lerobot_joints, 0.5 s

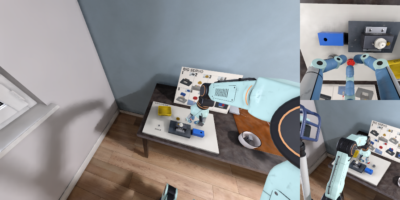R joints -17 23 96 -4 50 -51, 471 150 109, 1 0 -100, 32 95 1, 18, tips 0 -17 146, 15 9 146, -14 8 146. Torso joints 165. Base. Camera 51 246 664, 60 30 -74, 45 -89 0
{"j1.pos": -17.4, "j2.pos": 22.8, "j3.pos": 96.3, "j4.pos": -4.3, "j5.pos": 49.7, "j6.pos": -51.4, "grip.pos": 13, "thumb_x.pos": 0.0, "thumb_y.pos": -16.6, "thumb_z.pos": 146.2, "index_x.pos": 15.2, "index_y.pos": 8.9, "index_z.pos": 145.9, "middle_x.pos": -14.4, "middle_y.pos": 8.2, "middle_z.pos": 146.1, "t1.pos": 164.7, "forward.pos": 0.0, "left.pos": 0.0, "turn_left.pos": 0.0}

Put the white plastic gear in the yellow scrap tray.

{"j1.pos": -25.5, "j2.pos": 18.9, "j3.pos": 100.9, "j4.pos": -5.6, "j5.pos": 50.3, "j6.pos": -43.5, "grip.pos": 12, "thumb_x.pos": 0.0, "thumb_y.pos": -16.4, "thumb_z.pos": 146.7, "index_x.pos": 14.8, "index_y.pos": 8.3, "index_z.pos": 146.2, "middle_x.pos": -14.2, "middle_y.pos": 8.6, "middle_z.pos": 146.5, "t1.pos": 164.7, "forward.pos": 0.0, "left.pos": -0.2, "turn_left.pos": 0.0}
